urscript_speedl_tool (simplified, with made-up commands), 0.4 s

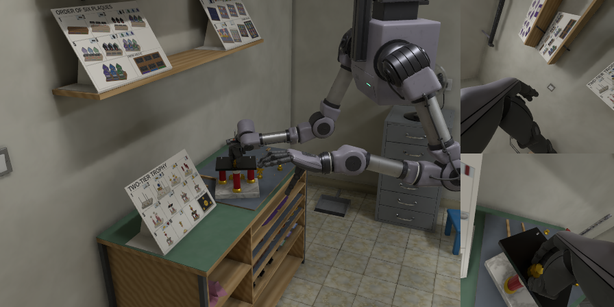R -8 795 1802, 1 100 -1, -37 1 93, 23, tips 13 27 123, 22 65 125, 5 65 124, -11 40 64, -27 38 57. L 108 548 1129, -75 65 -6, 65 73 -18, 96, tips 15 12 123, 26 -105 124, 5 -106 125, -16 -106 122, -40 -102 103. Base. Camera 975, -2 38 92, 100 4 0

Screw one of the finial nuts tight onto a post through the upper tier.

right: speedl(in_tool([0.000, -0.006, -0.002, 0.00, -0.01, -1.33]), a=5)
right: rq_move(245)
right: set_thumb([0.011, 0.085, -0.039])
right: set_index([-0.004, -0.046, -0.016])
right: set_middle([0.000, -0.040, -0.017])
right: set_ring([0.000, 0.001, -0.007])
right: set_little([0.000, 0.000, -0.007])
left: speedl(in_tool([0.000, 0.000, 0.000, 0.00, 0.00, 0.00]), a=5)
left: rq_move(0)
left: set_thumb([0.000, 0.000, 0.000])
left: set_index([0.000, 0.000, 0.000])
left: set_middle([0.000, 0.000, 0.000])
left: set_ring([0.000, 0.000, 0.000])
left: set_little([0.000, 0.000, 0.000])
set_base([0.000, 0.000, 0.000])
